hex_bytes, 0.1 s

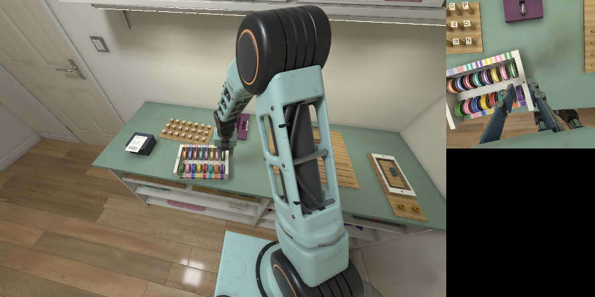R 11 640 482, 1 98 17, 100 0 -3, 34. Base. Camera 1564, 0 78 63, 100 0 0

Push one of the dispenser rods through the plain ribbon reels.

7FF80E8058088027FFC15800800800
